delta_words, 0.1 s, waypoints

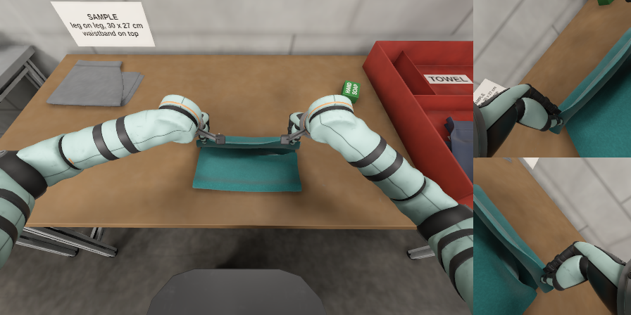R 154 466 368, 0 100 0, -7 0 100, 0, tips 13 29 105, 18 41 105, 4 43 106. L -89 465 369, 0 100 1, -7 1 -100, 0, tips 13 -31 105, 18 -42 106, 3 -43 106. Base. Head 0 49. Camera 1343, 0 84 55, 100 0 0

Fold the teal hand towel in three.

R down 20 near 20 tipaway 0 close 1t505540475i495473483m501485492 L down 20 near 20 tipaway 0t506459474i496528483m502515491 B500499500 E501500
